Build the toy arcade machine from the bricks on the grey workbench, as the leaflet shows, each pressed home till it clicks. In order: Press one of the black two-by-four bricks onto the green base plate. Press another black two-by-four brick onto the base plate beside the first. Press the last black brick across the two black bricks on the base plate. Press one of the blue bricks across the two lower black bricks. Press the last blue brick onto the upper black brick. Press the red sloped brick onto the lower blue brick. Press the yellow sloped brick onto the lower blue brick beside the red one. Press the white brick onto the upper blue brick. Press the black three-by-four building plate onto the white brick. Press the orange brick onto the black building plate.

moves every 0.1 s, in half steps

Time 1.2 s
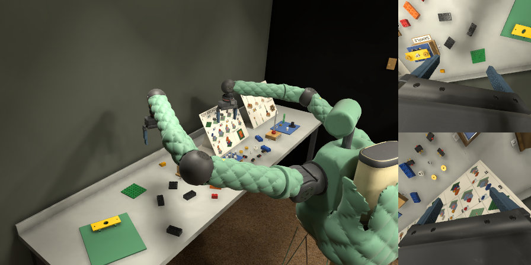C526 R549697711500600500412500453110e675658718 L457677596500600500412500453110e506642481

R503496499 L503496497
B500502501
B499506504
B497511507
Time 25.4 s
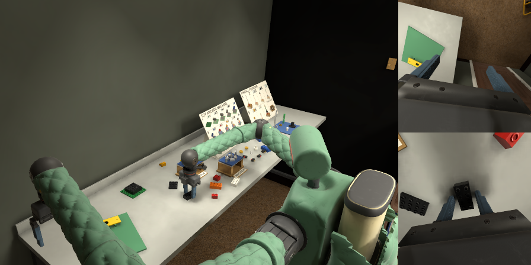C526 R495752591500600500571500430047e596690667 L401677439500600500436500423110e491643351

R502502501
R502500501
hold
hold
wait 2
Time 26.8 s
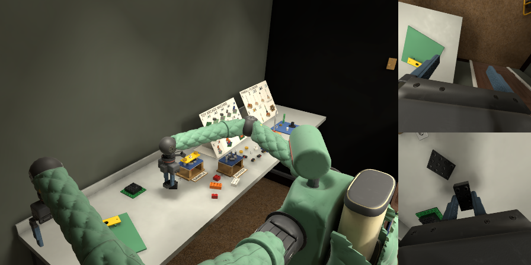C526 R467736594501600500575499434030e579681657 L401678439500600500436500423110e491642351

R392486510501492503500e413504445
R388490510501492503500e413506441
R389496513501494503500e409512434
R391500512502494501500e411514429
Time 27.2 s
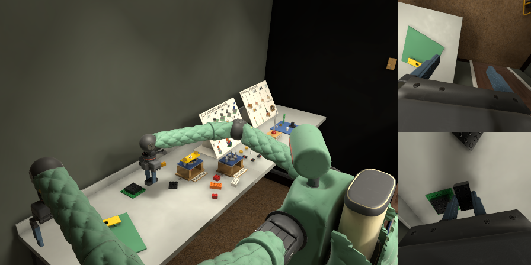C526 R443735596501600500578499438030e562682646 L401677439500600500436500423110e491642351

R401504510502494501500e419512428
R414508509501494503500e426514431
R439512508501496503500
R462518507
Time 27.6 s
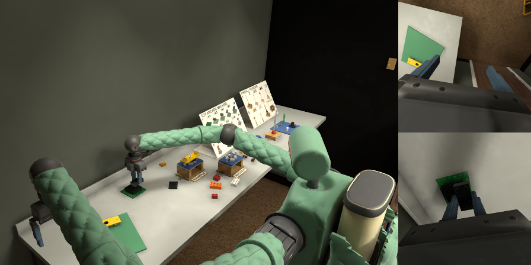C526 R426737598501600500581499441030e549683635 L401677439500600500436500423110e491643351

R482514505
R494510504
hold
hold
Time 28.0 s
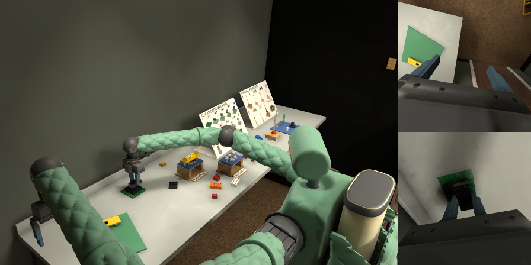C526 R424740598500600500581500441030e547685633 L401677439500600500436500423110e491643351

hold
hold
R500510500500498500500
R499522502
R501522503
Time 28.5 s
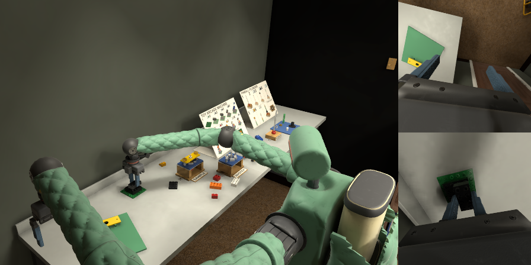C526 R424741598501600500581500441030e546687632 L401677438500600500436500423110e491643351

R502512501
R503504499
R503500497
R504500500
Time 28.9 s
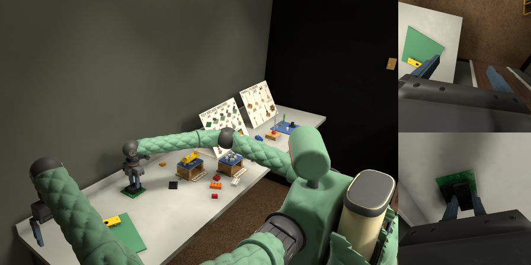C526 R424744598501600500581500441030e546688632 L401677439500600500436500423110e491643351

hold
R504502502
R501506503
R501516503
R502528501
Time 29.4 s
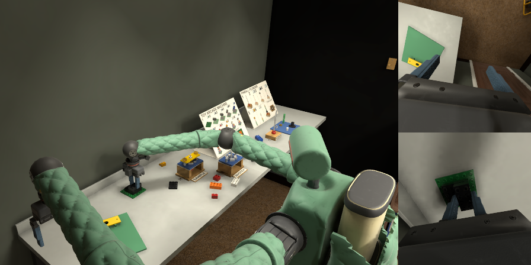C526 R424745598500600500581500442030e546688632 L401677438500600500436500423110e491643351

R502530501
hold
hold
hold
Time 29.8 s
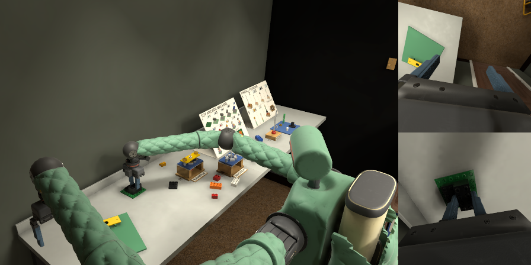C526 R424746598500600500581500442031e546689632 L401677439500600500436500423110e490643351

R502512501e492504490
R502502501
R502498501
R504496500500500500510
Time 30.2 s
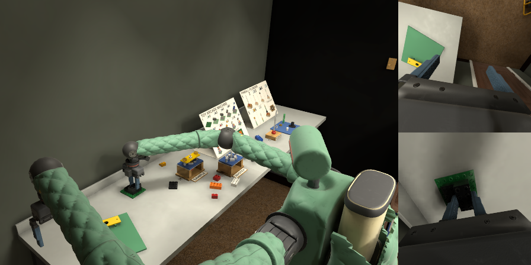C526 R423746598500600500581500442030e546688632 L401678439500600500436500423110e490643351

hold
hold
hold
hold
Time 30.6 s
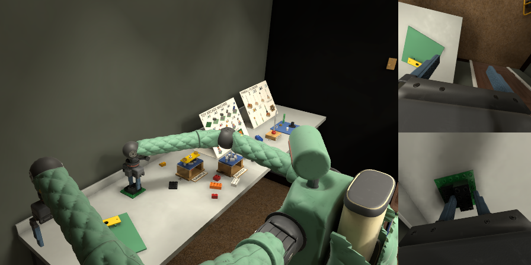C526 R424746598500600500581500442040e546688632 L401677439500600500436500423110e491643351

hold
R504472502
R511446505499500502539
R537432521
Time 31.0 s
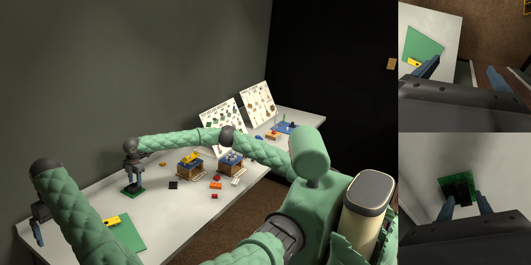C526 R425739599500600500581500442059e547686633 L401677439500600500436500423110e491643351

R565438541500502500500e544472540
R583448553500504500500
R591454557500506500500
R593464557
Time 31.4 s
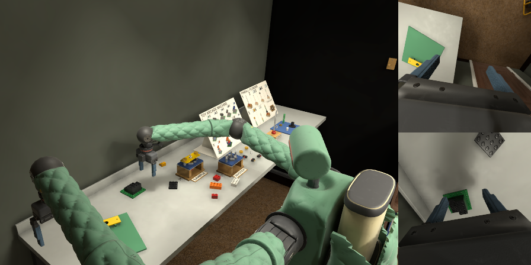C526 R442729610499600501579501439079e562680646 L401677439500600500436500423110e491643351

R592464559498504499500e573490553
R591464557499506497500e573484547
R593462557e571490543
R593464557500504500500e578492542
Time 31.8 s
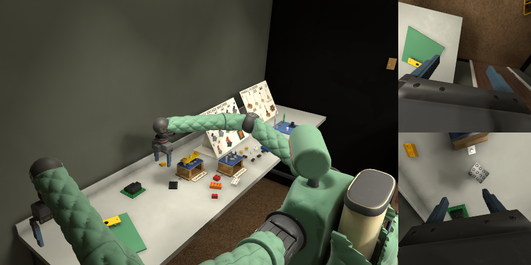C526 R461721622500600500578500437079e580676657 L401677438500600500436500423110e491643350

R595466561500504500500
R595474561500506500500
R595484561
R597492562498504499500e584506532
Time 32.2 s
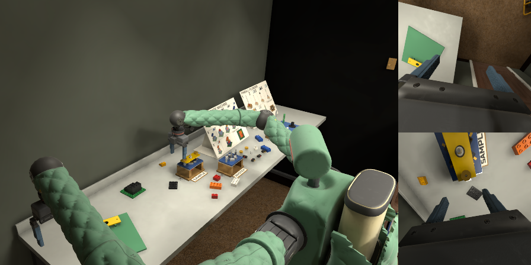C526 R481717635499600500576501434079e600676667 L401677439500600500436500423110e491643351

R598496560499504497500e586506528
R598496560501506498500e588508525
R598498560500506500500e587514522
R597498562e588514518
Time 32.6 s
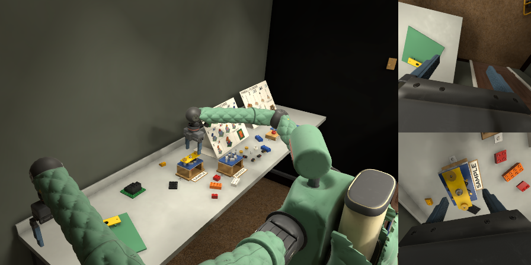C526 R501717648500600500573501431079e622677673 L401677439500600500436500423110e490643350

R597498562498504499500e588512514
R597498562500506500500e590512510
R596496559500506500500e587512507
R596496559501504498500e584512503
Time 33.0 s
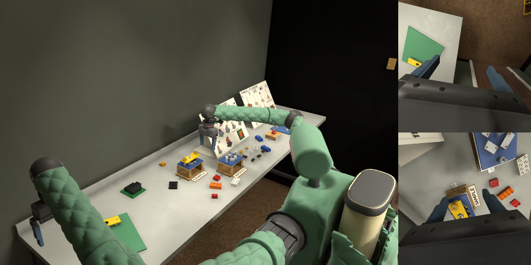C526 R521717660500600500570500429079e644679675 L401677439500600500436500423110e490643351

R595498561501504498500e581512500
R597498562500504500500e589516497
R598498560500504500500e582514493
R599498563500506500500
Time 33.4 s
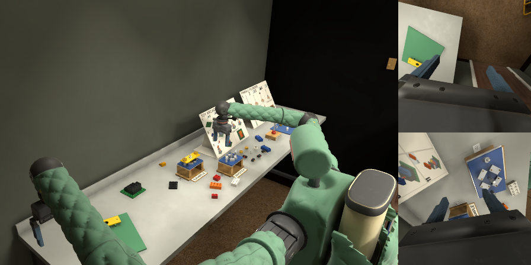C526 R541717673500600500568500427079e664682674 L401677439500600500436500423110e490643351

R596498559
R596500559500504500500
R595502561500504500500
R597512562501506498500e573514480
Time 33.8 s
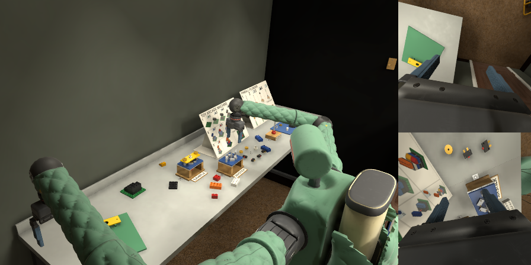C526 R561718686499600500566501425079e683686670 L401677439500600500436500423110e490643351

R593522557e566512480
R593530557500504500500
R593536557500506500500
R593540557500506500500
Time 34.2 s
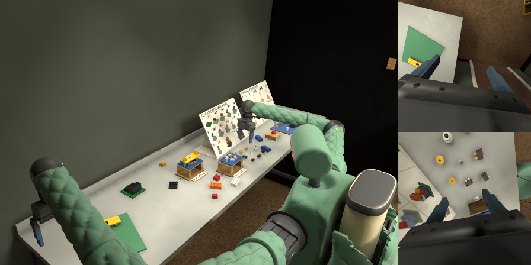C526 R580725698500600500563500422079e699690665 L401677439500600500436500423110e490643351

R591538557500504500500
R593538557500504500500
R591536557500504500500
R593538557500504500500
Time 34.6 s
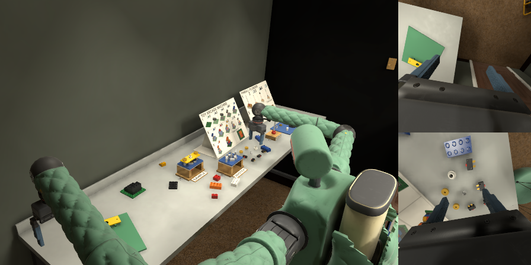C526 R599733710500600500561500421079e712694659 L401677439500600500436500423110e490643351

R589536556500504500500
R581534550501504498500
R569530542501504498500
R548528529
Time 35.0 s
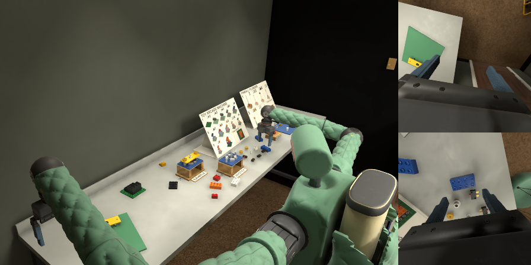C526 R615741721500600499559499419079e721696654 L401677439500600500436500423110e490643351

R533526519502502501500
R516518509
R507508503
R503500499
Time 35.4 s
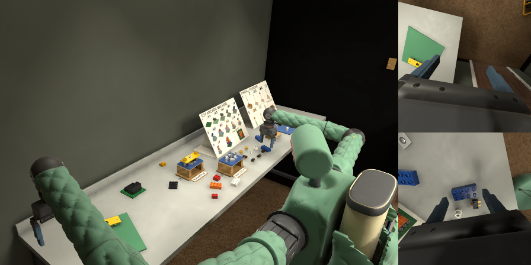C526 R618745723500600500558500419079e723696652 L401677439500600500436500423110e490643351

hold
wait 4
R499498497
hold
R499496497
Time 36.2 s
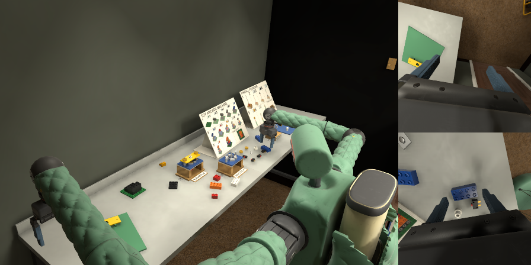C526 R618745723500600500558500419079e723696652 L401677439500600500436500423110e490643351

hold
hold
R499512497
R499526497500502500500
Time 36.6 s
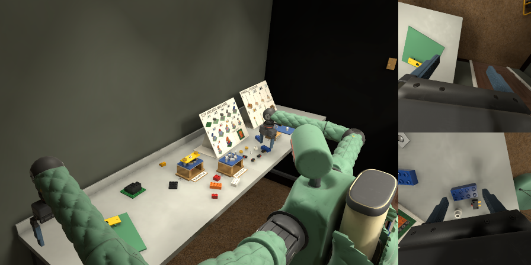C526 R618747722500600500558500419079e723697652 L401677439500600500436500423110e490643351

R499532497
R501526498
R501518498
R501506498500500500470
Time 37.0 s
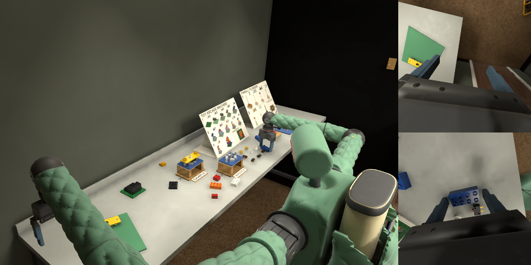C526 R618752722500600500557500418079e723697652 L401677439500600500436500423110e490643351

R501502498
hold
hold
hold
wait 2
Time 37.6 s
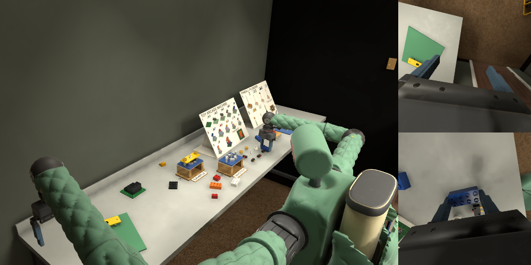C526 R618752722500600500557500418063e723697652 L401677439500600500436500423110e490643351

R501474498
R497446497
R480422486500504500500
R456416471500508500500
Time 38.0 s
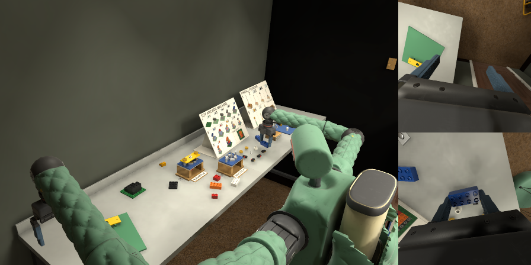C526 R615741721500600500556500417063e722696653 L401677439500600500436500423110e490643351

R431428458500512500500e455486526
R414444448500514500500e446482532
R407454443500516500500e439482534
R407458443500516500500e436486535
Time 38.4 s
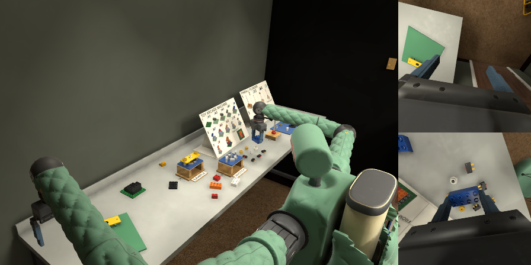C526 R599731711500600500548500412063e712693659 L401677439500600500436500423110e490642351

R409456443500516500500e431484535
R407454443500516500500e427480535
R409454443499516502500e426478532
R409458443499516502500e420478532
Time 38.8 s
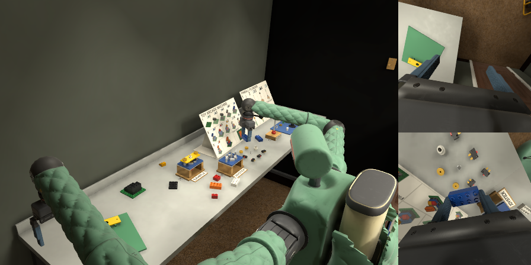C526 R577721698500600500536500407063e699689665 L401677439500600500436500423110e490643351

R407460443500518500500e416474530
R404464441500518500500
R406480442500516500500
R406492442499516502500
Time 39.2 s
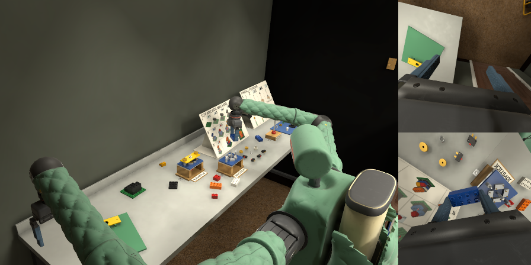C526 R557716686501600500524500403063e682684671 L401677439500600500436500423110e490643351

R402496440499518502500e405484521
R402498440499518502500e402482517
R405498439500518500500e399482514
R405498439500518500500e392484510
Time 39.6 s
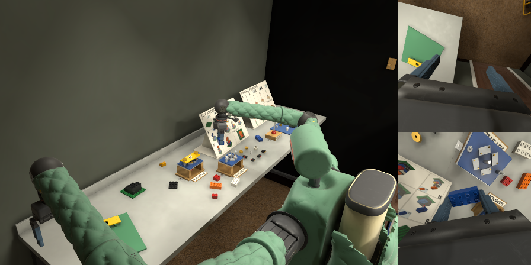C526 R536715673501600500510500401063e663681674 L401677439500600500436500423110e490643351

R406498442499516502500
R404498441499516502500
R406498442500518500500
R402498440500518500500e389484493
